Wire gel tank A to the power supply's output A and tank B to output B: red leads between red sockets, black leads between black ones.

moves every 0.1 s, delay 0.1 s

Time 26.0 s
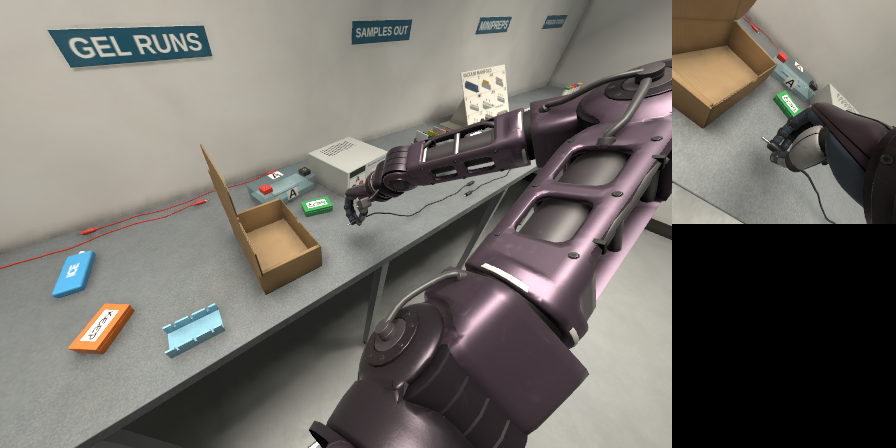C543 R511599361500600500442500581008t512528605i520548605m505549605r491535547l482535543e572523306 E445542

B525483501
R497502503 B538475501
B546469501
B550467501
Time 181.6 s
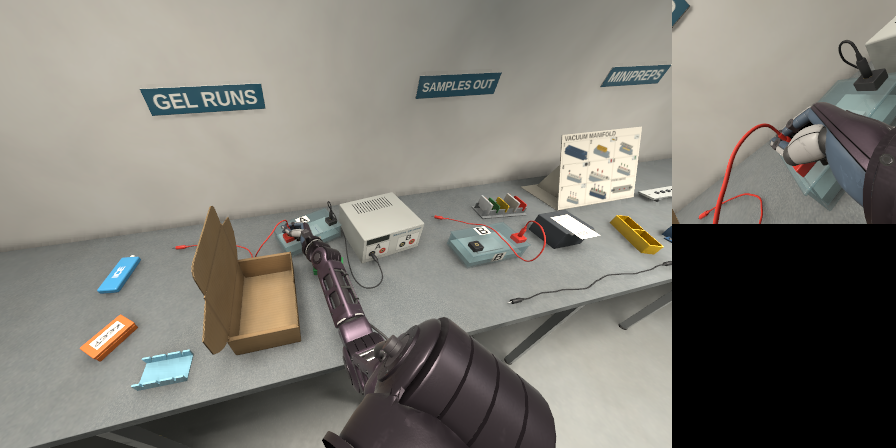C541 R458630392406517528530505595000t523541600i520545606m505539602r492536547l481535542e515628294 E450540

Ri495479489
Rt495522487i494478489
hold
Rt495523486i494478489
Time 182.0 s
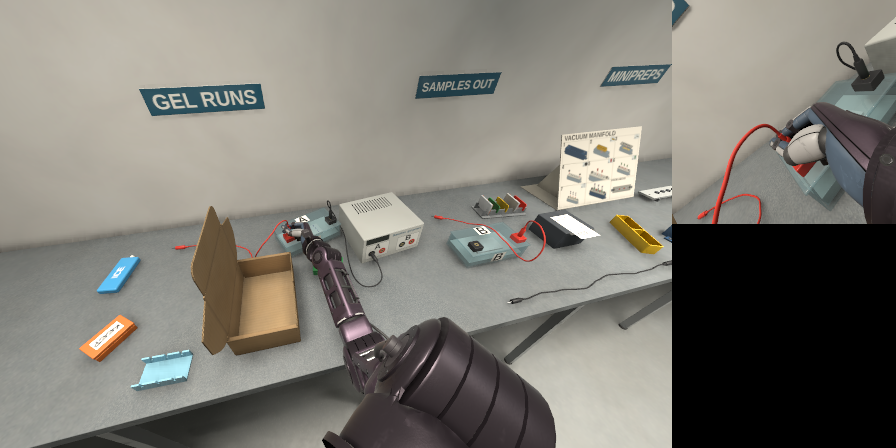C541 R458630392406517528530505595000t523541601i520545606m506538602r492536547l481535542e515628294 E450540

Ri493477488
Rr500500499
Rt496524486
Rm498494497
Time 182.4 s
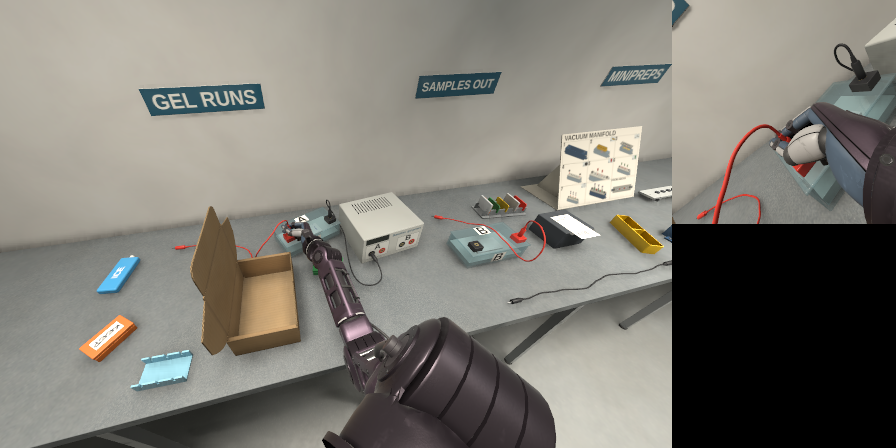C541 R458630392406517528529505595000t523541601i521545606m506538602r491537547l481535542e515628294 E450540

Rt496524485
Ri493476487
Rt496525485
R498505496
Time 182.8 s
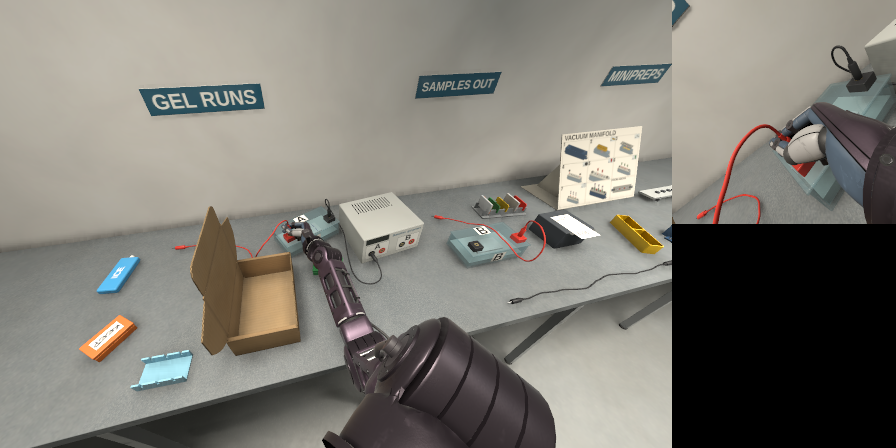C541 R458630391406518528529505595000t523541601i520545606m506538603r491537547l481535542e515628294 E450540

Ri493475487
hold
Rm498494497
Rt496525484i492474486
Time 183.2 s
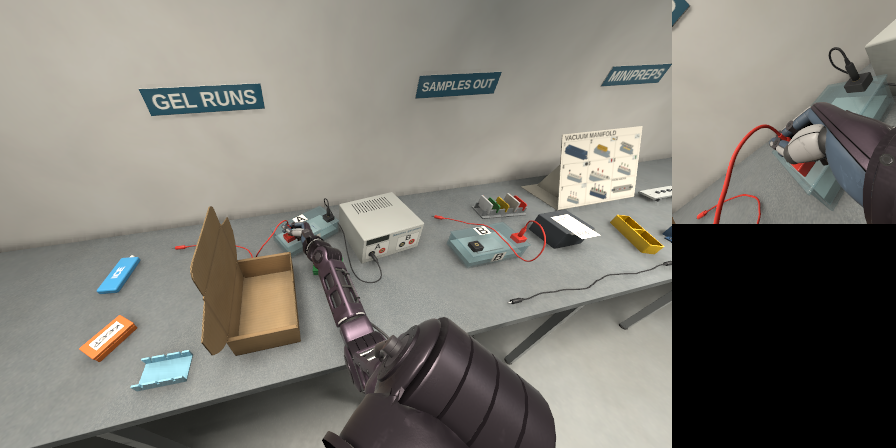C541 R458630391406518528529505596000t523541601i520545606m506538603r491537547l481535542e515628294 E450540

R498503496
R498499496
R499498496t498514493i496486494m499497498
R499498496t501500500i499500500m500499500r500500501
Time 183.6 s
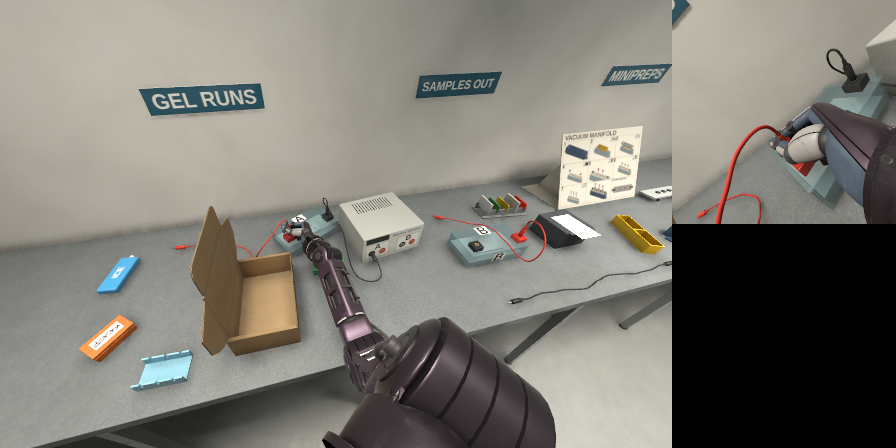C541 R458630391406518528529505596000t523541601i521545606m506538603r491537547l481535542e515628293 E450540

Rt500498500i500502500m500502500r500500501
Rt499496500i499504500m501504500
Rt496489501i500510500m501514500r500499501l500500501
Rt493483503i501513500m500519500r500498503l500499502
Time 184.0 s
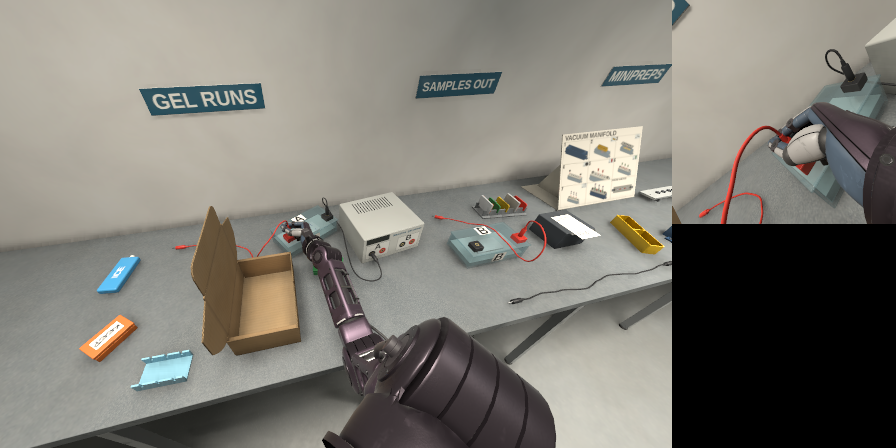C541 R458630391406517528529506595000t524538602i520549607m507542604r491537548l481535542e514628293 E450540

Rt492485503i500510499m500517501r500497506l501498505
Rt493490501m498508501r500498506l501499503
Rt496495500i499501499r500500505
Rt497497500r500500505l500500501
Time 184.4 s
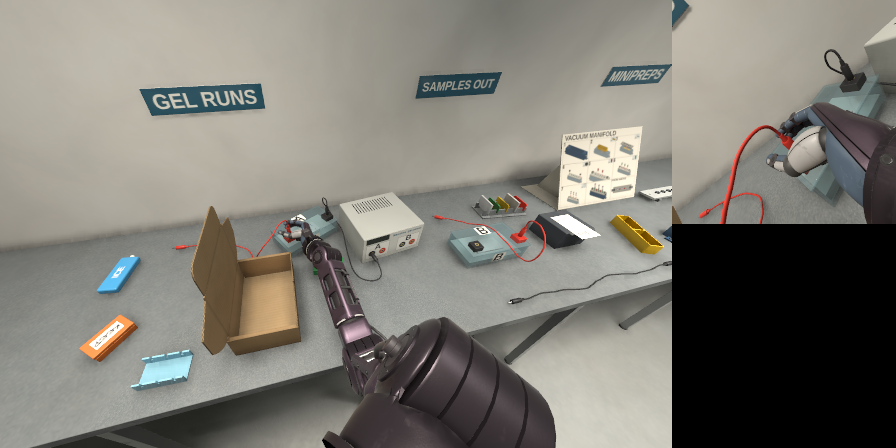C541 R458630391406517528530506595026t515521604i520561606m506560605r491534554l482533546e514629293 E450540

hold
Rl500500501
Rl500500501
Rl500500501
Rl500500501
Rr500500499l500500501
Rl500500501
Rl501500501
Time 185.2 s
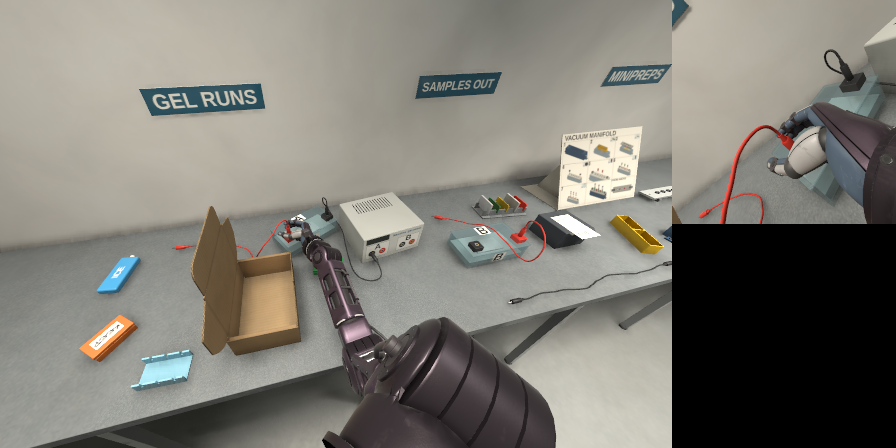C541 R458630391406517528530506595029t513519604i520560606m505560605r491534558l482533549e514629293 E450540

R504498497r501500499l501500501
R512496495r501500498
R522494492
R528491491r500500499
R531487489r499500499
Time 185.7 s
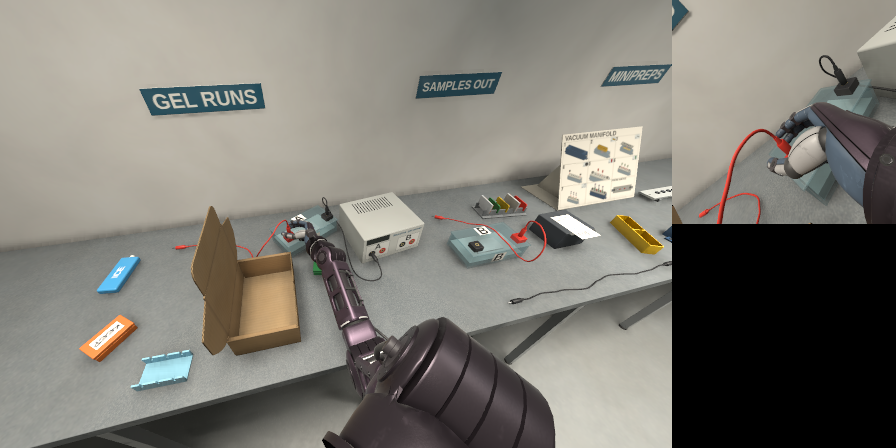C541 R462629389406517528530506595029t513519604i520560606m505560605r492534556l482533550e517629291 E450540

R535483489
R529484490
R517490494
hold
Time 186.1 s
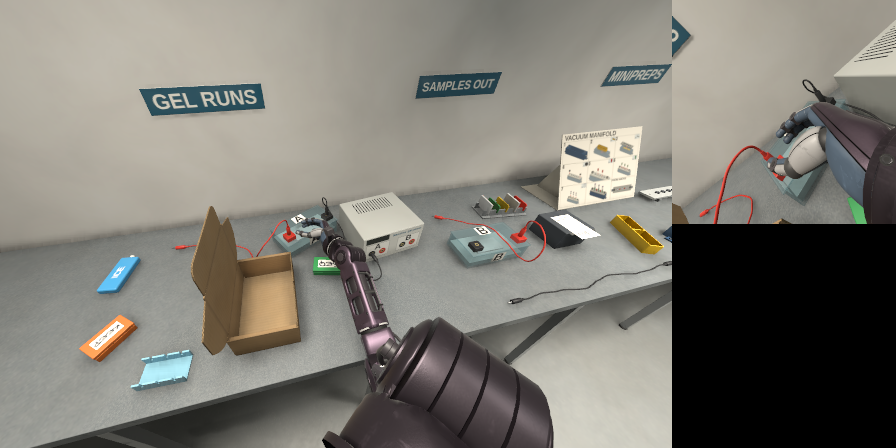C541 R475624386406517528530506595029t513519604i520560606m505560605r492533555l482533550e526631288 E450540

hold
hold
hold
hold
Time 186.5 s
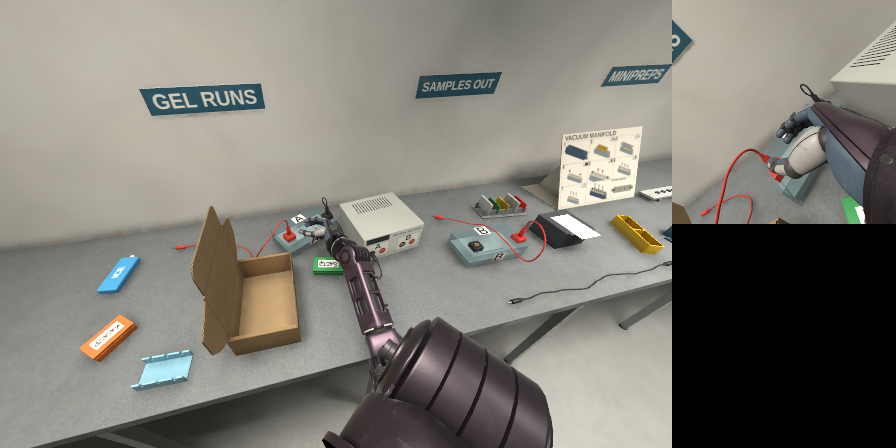C541 R476623385406517528530506595029t513519604i520560606m505560605r491533555l482533550e527631287 E450540

R485507507t500503500i500498500
R472514514t501511498i499494499m500496499r500500499l500500499
R469514514t500504500i500497500m500499500r500501500l500499500
R476509509t501512497i499493499m500494499r500501499l500500499
R482504505t499500500i500499500m500499500r500500501l500500501
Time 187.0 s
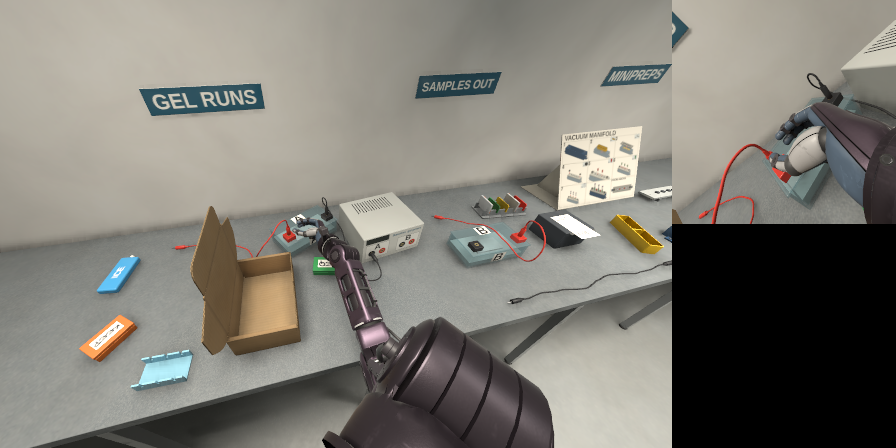C541 R468627389406517528529506595019t513526604i520556605m505558604r492534555l482533549e522630291 E450540

R485502504t499495501i500502500m500500501
R490501502
Rt500495501
hold
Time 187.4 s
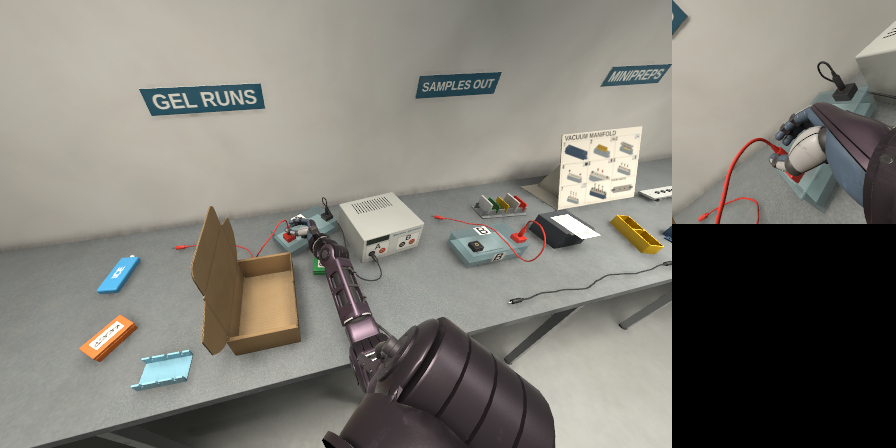C541 R463628391406517528530506595020t512524604i519556605m505557605r492534556l482533550e517629293 E450540

Rt500505500i500496500m500495500
Rt500505500
R499499499t500505500i500496500m500495500
Rt500504500i500496500m500495500
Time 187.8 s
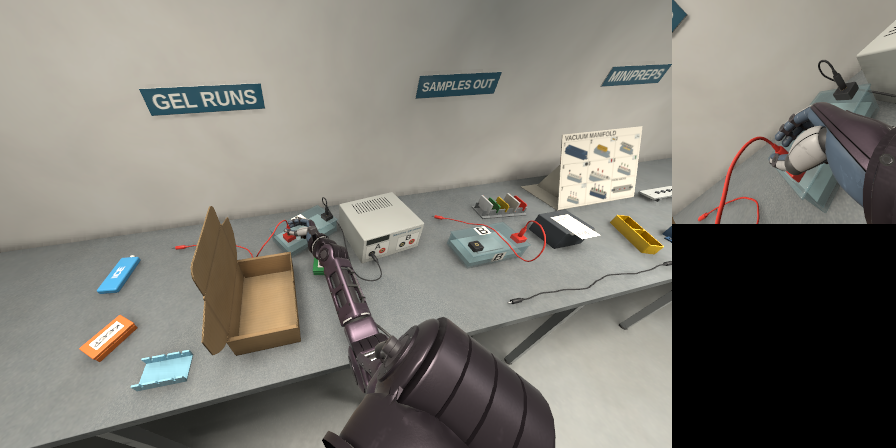C541 R462628391406517528530506595016t512526604i520554605m505554605r492534556l482533550e517629293 E450540

Rt500504500i500496500m500495500
Rt500499500i500495500
Ri500495500m500500499
Ri500495500
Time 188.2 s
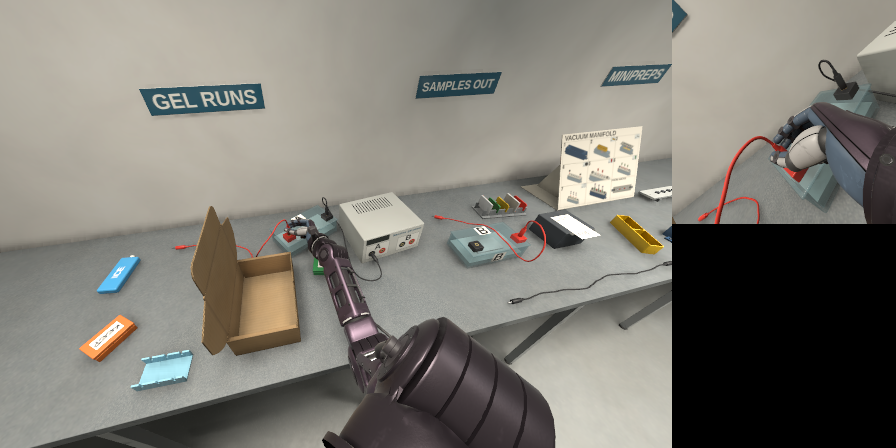C541 R462628391406517528530506595010t513527605i520549605m505550606r492534556l482533550e517629293 E450540

Ri500495500
Rt500505499i500498499m500497499
Rt501514496i499495497m500493498r500500498l500500498
Rl501500498
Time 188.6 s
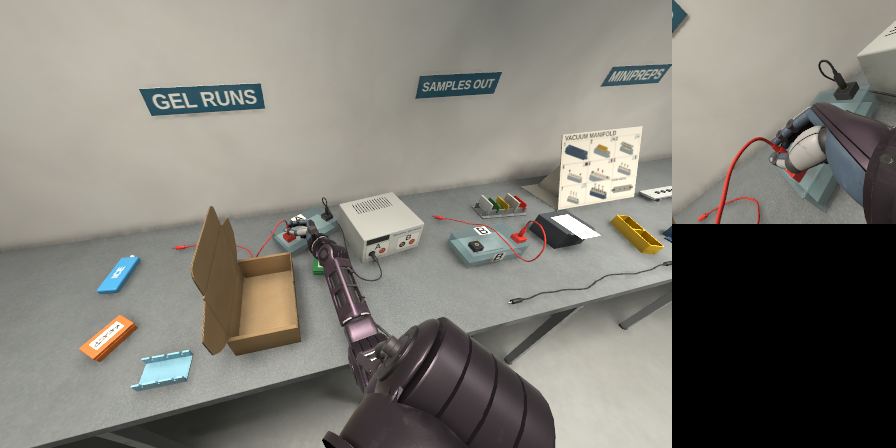C541 R462628391406517528530506595008t513526605i520545606m505550605r492534556l482533550e517628293 E450540

Rt501515495i498494498m499493497r500500497l501500498
Rt502517493i498493497m499492496l501500498
Rt502519493i498492497m499491496r500500498
Ri498491497r500500498l500500498
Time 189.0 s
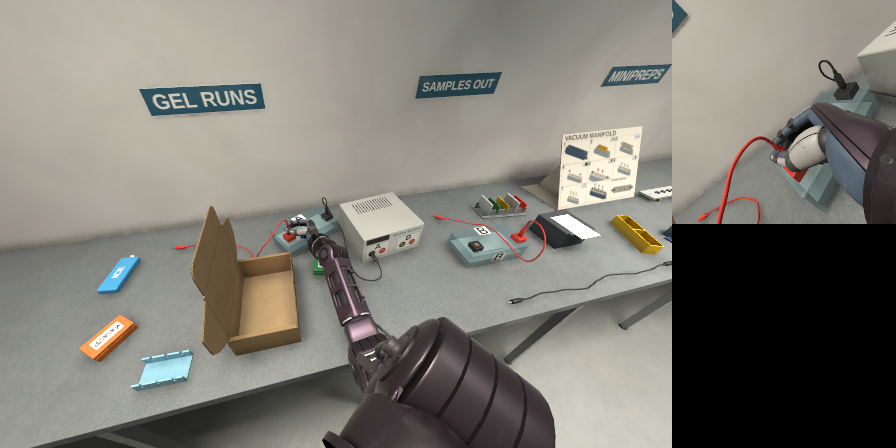C541 R462628391406517528530506595005t513529604i519545605m505549605r492534553l483533548e517629293 E450540

Rt502519493m499490496r500500498l500500498
Rt502520492i498490496r500500498
Rt502521491m499489495r500500498l500501498
Ri498489495r500500498
Rt502522491r500501498
Rt502524490i498488495m500487494l500501499
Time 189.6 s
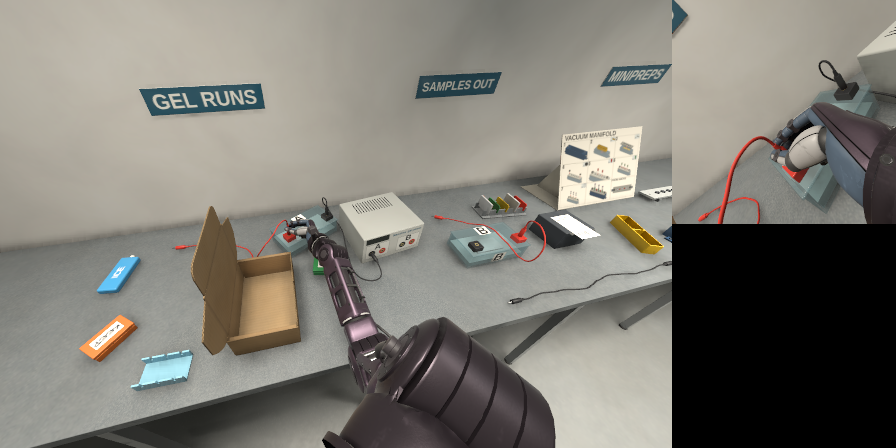C541 R462628392406517528530506595004t513530604i519545605m504549605r492533550l482534545e517628293 E450540

R500501499t503526488i498487494m500487493r500501499
R500503499m501486493l500501499
R500505499500500500500r500501499
R500506499
R500507499
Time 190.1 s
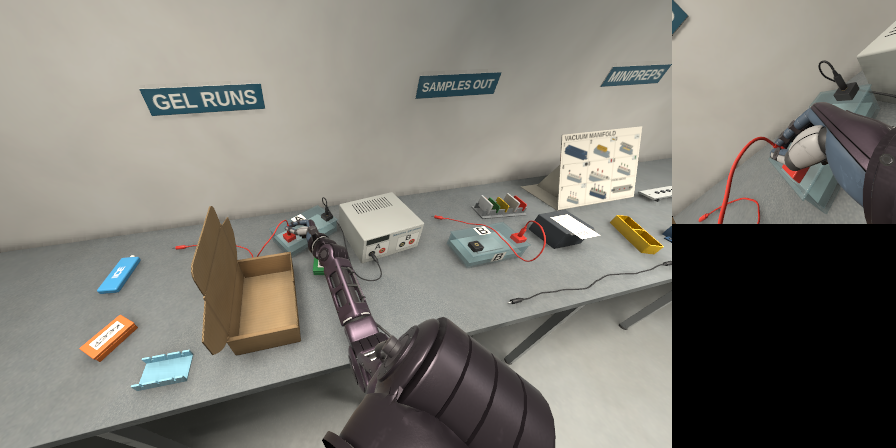C541 R462628392406517528530506595003t515531604i516544605m508548605r492535548l482535543e517628294 E450540

R499508498
R499508498
hold
hold
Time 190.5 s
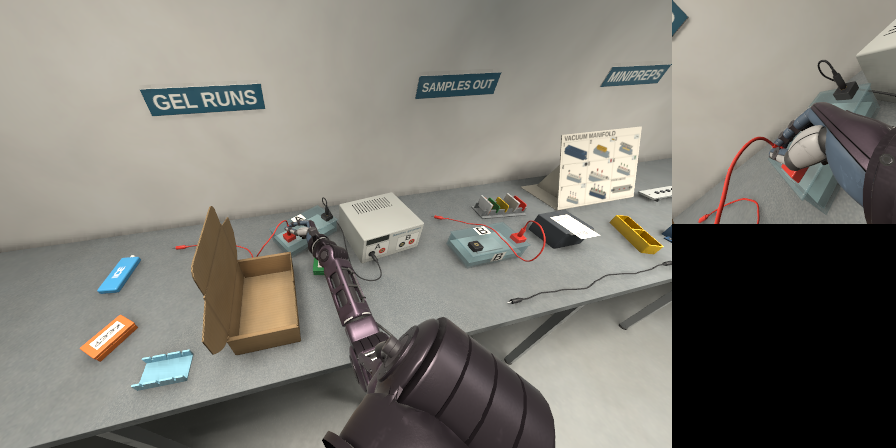C541 R462628392406516529530506595003t516530604i517544605m508548604r492535547l482535543e518628294 E450540

hold
R500502498
R500498498i500487494m496488494r499501500
R500497499t499518492i501492496m497492496r500500501l500500501
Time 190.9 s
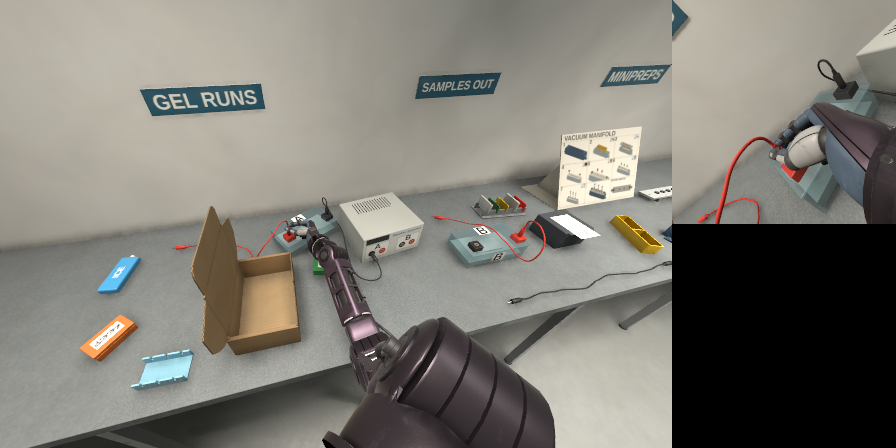C541 R462629392406516529530506595003t516530604i516544605m508548604r492535547l482535543e517628294 E450540

Rt498502498i502504499m499502499r500499503l500499503
Rt498490500i502512500m500510500r500498506l501497505
Rt498488501i502515501m499511501r500499504l501498505
Rt498489501i501512501m499509501
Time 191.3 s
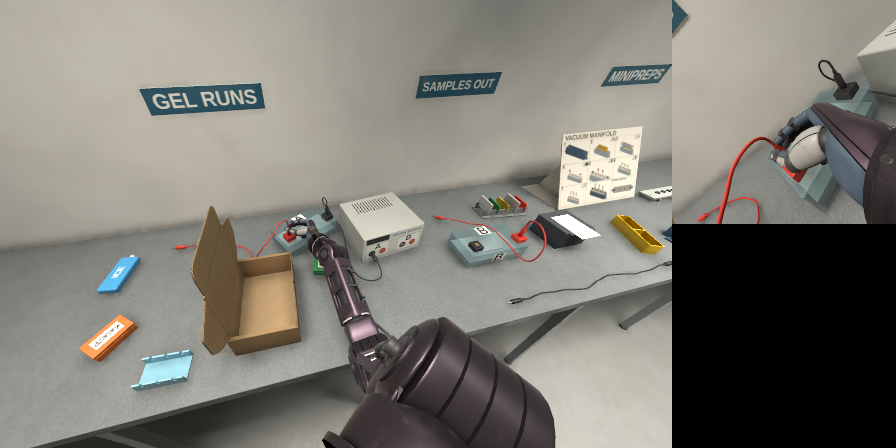C541 R463628392406517528530506595009t514528604i519548604m506552604r492534551l482534546e517628293 E450540

Rt499495500i501505500m499504500r500500502l500500502
Rt500499500i500501500m500501500
Rr500500502l500500501
Rt500501500
hold
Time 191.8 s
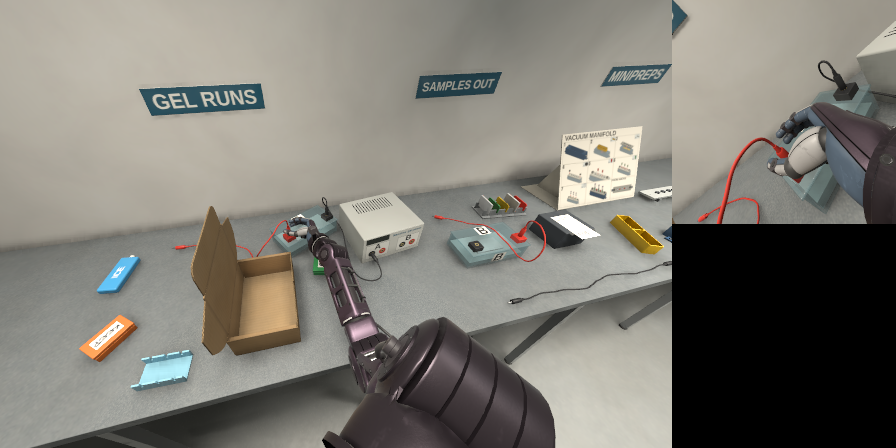C541 R463628392406517528530506595028t512519605i520560605m505560605r492534555l482533550e517628293 E450540

hold
R501499498
R511497495
R524494491
R539487487
R548480485
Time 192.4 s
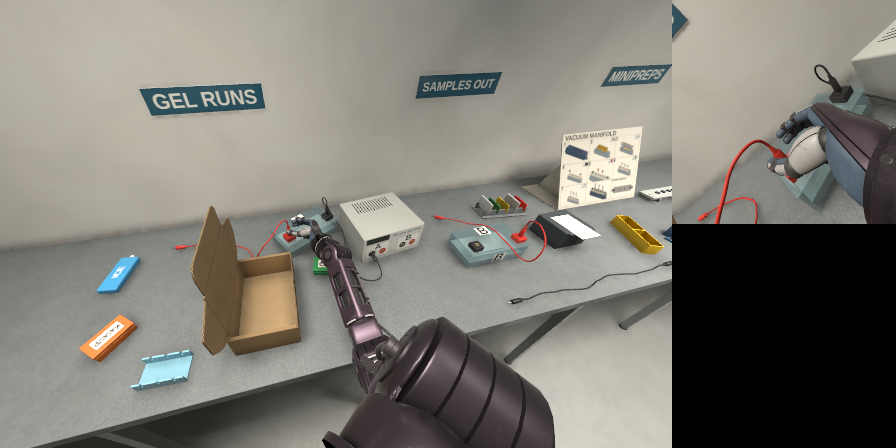C541 R465627391406517528530506595028t512519604i520560605m505560605r492534555l482533550e520629292 E450540

R552476484
R548477485
R532484489
hold
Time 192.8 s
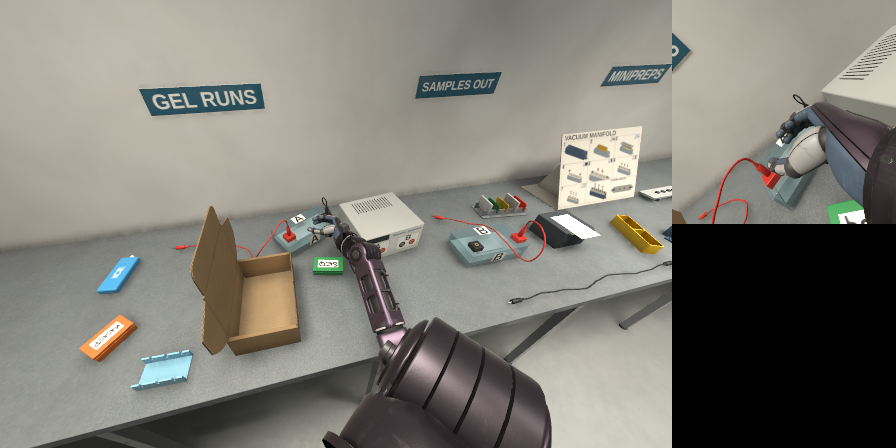C541 R485619385406517528530506595028t512519604i520559605m505560605r492534555l482533550e534630287 E450540

hold
R499500500
hold
hold
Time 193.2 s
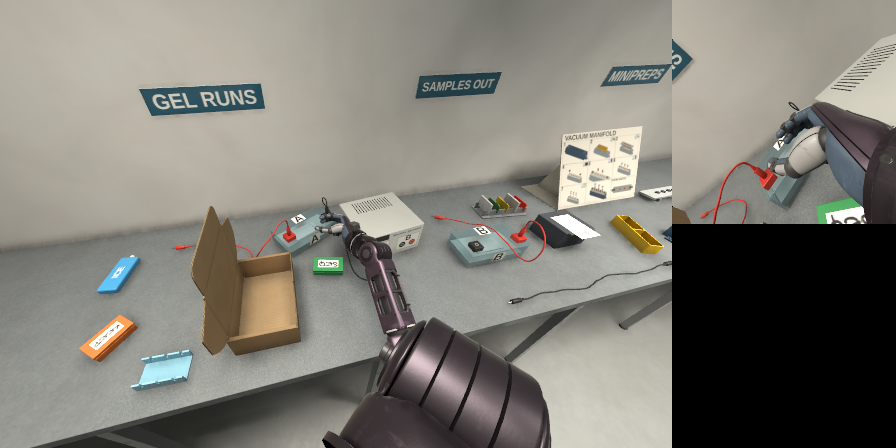C541 R488618384406517528530506595028t512519604i520559605m505560605r492534555l482533550e537630286 E450540

hold
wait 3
R499499499
R498497500501499500500
R495494501501497499500
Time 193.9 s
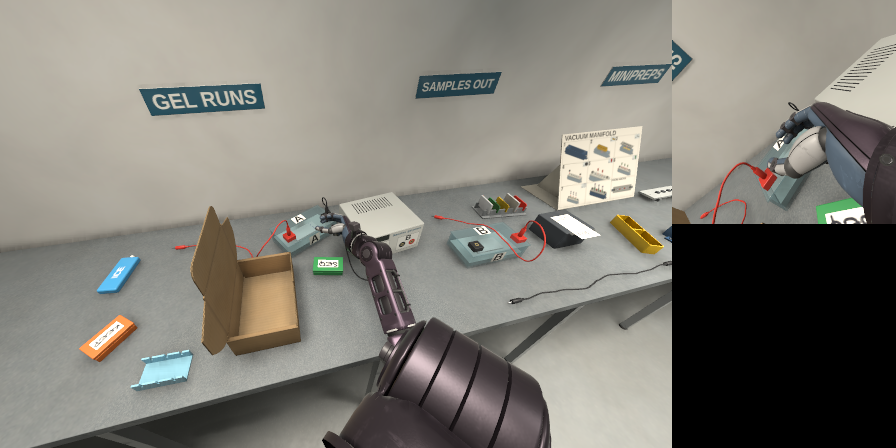C541 R488618384406517528530506595028t512519604i520559605m505560605r492534555l482533550e537630286 E450540

R493490502502495497500e509493512
R490487503502493496500e514489517
R487484503503492494500e519485522
R485482503503490493500e522481526
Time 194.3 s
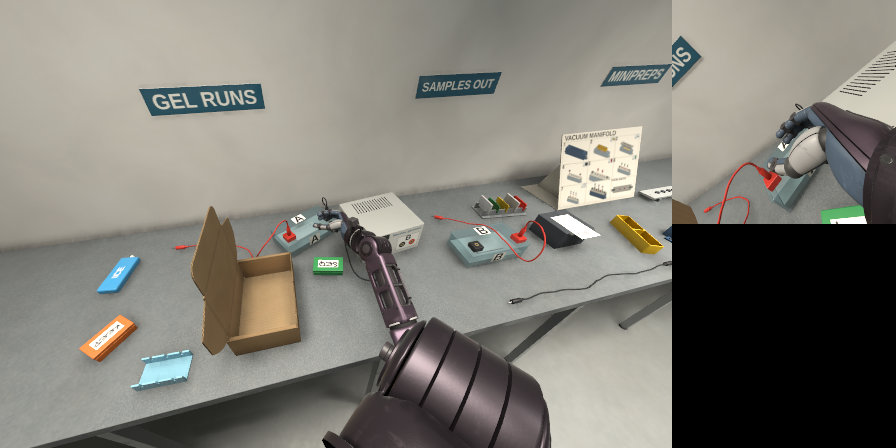C541 R486615384405519523524503597028t512519604i520559605m505560605r492534555l482533550e539628290 E450540

R484481502503488491500e525476530
R484482501502487489500e527470532
R484484500501487487500e528463534
R485487499500487485500e528457535
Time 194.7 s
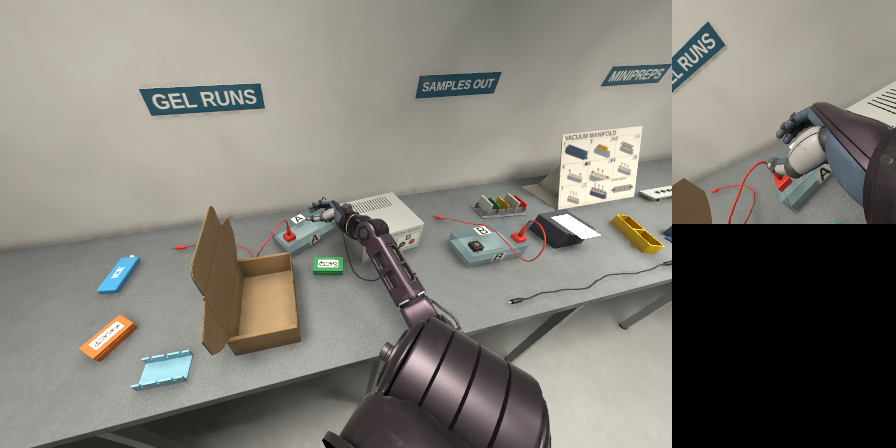C541 R481609385405527512513499599028t512519604i520559605m505560605r492534555l482533550e548619300 E450540

R488490498500487482500e527450535
R493493498499488480500e526444534
R500496499498489478500e523438532
R507498500497491477500e520433529
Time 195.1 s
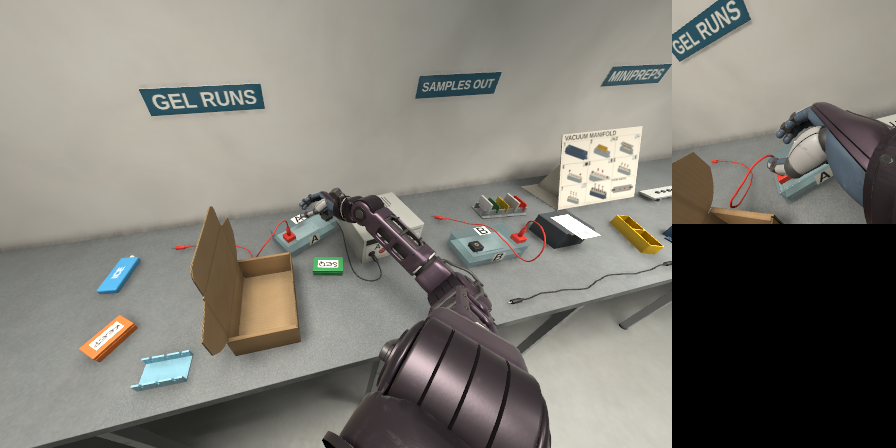C541 R476606384413549495493498600028t512519604i520559605m505560605r492534555l482533550e558602313 E450540

R514499502497494475500e516429524
R521499504497497474500e511426520
R529497506497500473500e505427515
R535493508497503474500e501426510
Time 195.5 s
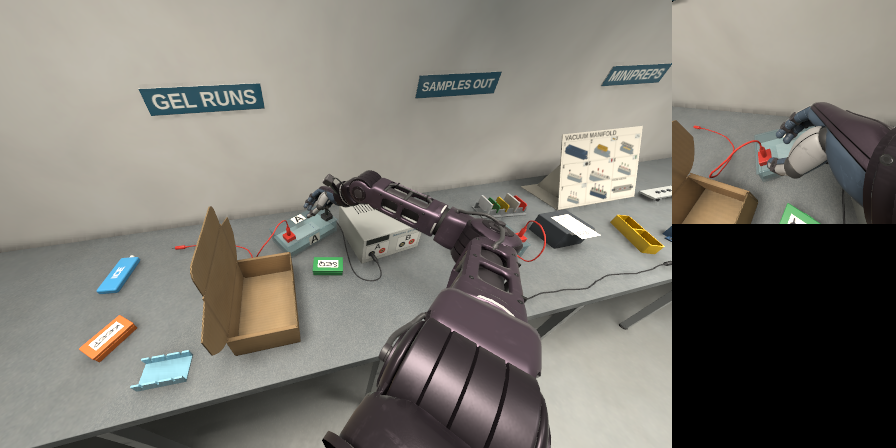C541 R482606385433573486485506599028t512519604i520559605m505560605r492534555l482533550e564576322 E450540

R540488510498505475500e497427504
R544483511499507475500e492429500
R546477512500509477500e489433495
R546471511502510478500e486437492
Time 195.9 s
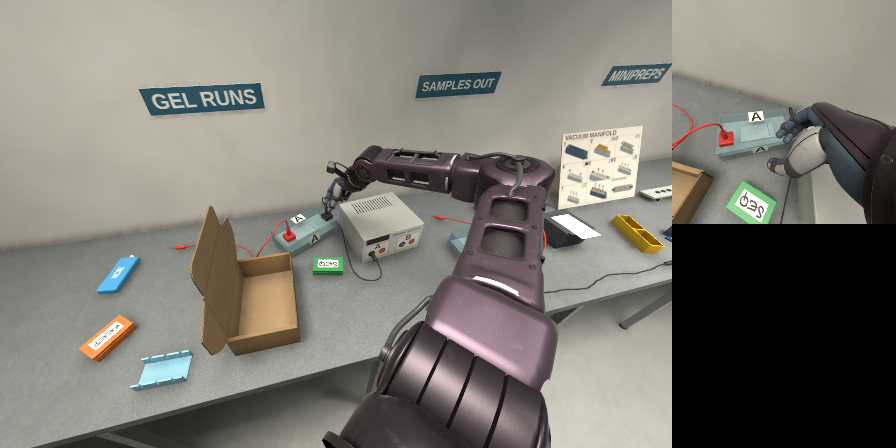C541 R497603389459590486494513599028t512519604i520559605m505560605r492534555l482533550e564548324 E450540

R545468510503511480500e485444489
R541466508503511482500e484451488
R537466506503511484500e483458488
R532467505504510487500e484464488
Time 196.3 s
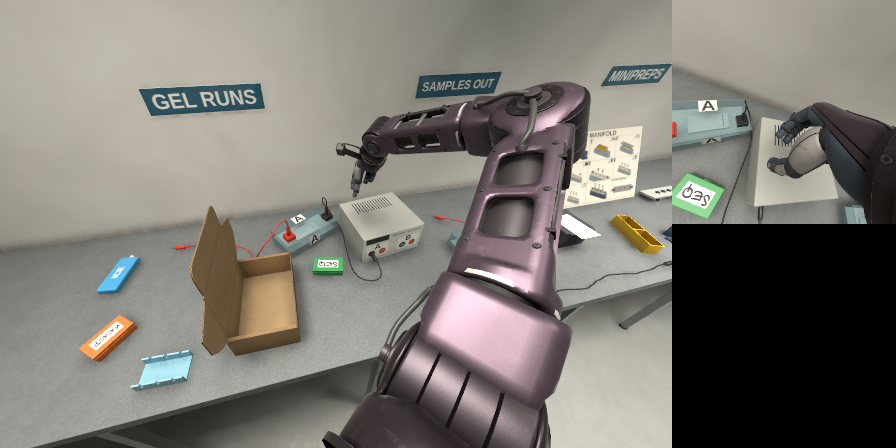C541 R515593393482598492511510599028t512519604i520559605m505560605r492534555l482533550e558527321 E450540

R526469503504509489500e485470488
R521473502504507492500e487477490
R515479501503505494500e490484493
R509486500502503496500e494490496
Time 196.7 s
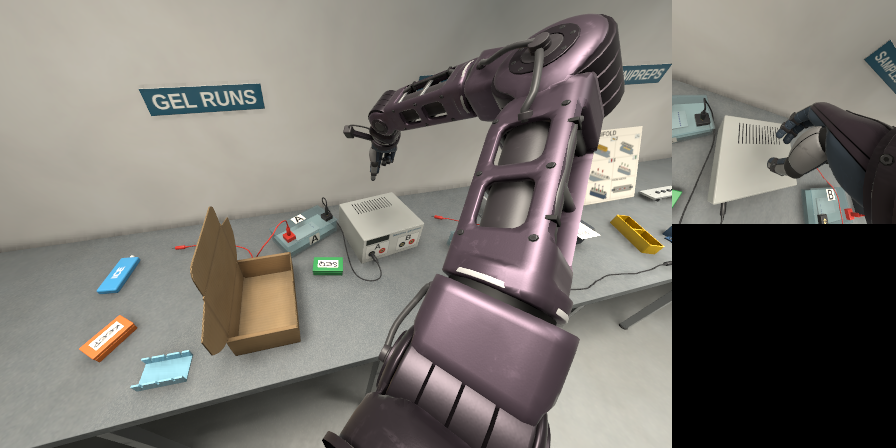C541 R526581395496600498524502597028t512519604i520559605m505560605r492534555l482533550e553514316 E450540

hold
R501498499500501499500
hold
hold
